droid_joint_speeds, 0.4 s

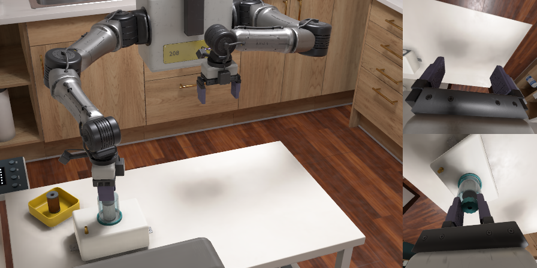R joints 95 43 -103 57 98 -84 -60, 656 -429 162, 0 0 -100, -96 30 0, 30. L joints 96 11 -82 99 98 -98 89, 446 -44 269, 0 0 -100, 0 100 0, 94. Torso joints 417. Camera 1834 -619 1064, -80 30 -53, 35 94 1

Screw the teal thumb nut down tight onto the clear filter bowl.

[0.01, -0.01, -0.04, -0.01, 0.02, 0.02, 2.01, 0.79, 0.00, 0.00, 0.00, 0.00, 0.00, 0.00, 0.00, 0.00, 0.003]
